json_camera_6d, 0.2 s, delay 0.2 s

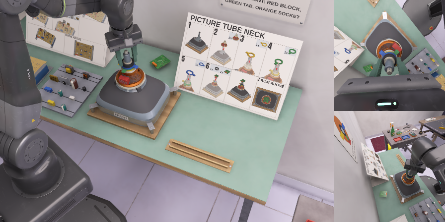R -134 -174 1281, 4 63 78, -92 33 -22, 41. Base. Camera 1878, -4 -62 -78
{"arm": {"position": [-0.134, -0.174, 1.281], "rotation": [0.394, 0.707, -0.588, -0.918, 0.331, -0.218], "gripper": 0.041}, "base": [0.000, 0.000, 0.000]}

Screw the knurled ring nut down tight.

{"arm": {"position": [-0.134, -0.175, 1.281], "rotation": [0.463, 0.679, -0.569, -0.885, 0.383, -0.264], "gripper": 0.058}, "base": [0.000, 0.000, 0.000]}
